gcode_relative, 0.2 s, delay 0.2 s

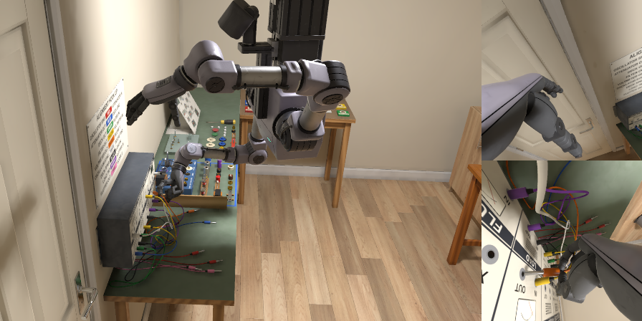R 466 -191 1036, 80 60 -6, -34 36 -87, 0, tips 14 38 108, 21 53 110, 5 45 62, -12 43 56, -28 40 51. L 503 367 1621, 13 -18 -98, -98 15 -16, 96, tips 15 12 123, 26 -105 124, 5 -106 125, -16 -106 122, -40 -102 103. Base. Camera 572 1514 2103, -23 -86 -47, -97 24 4

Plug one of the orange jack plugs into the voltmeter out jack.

T1 G91 G1 X-4.0 Y-10.8 Z1.0 A-0.4 B0.2 C1.7 S0.0
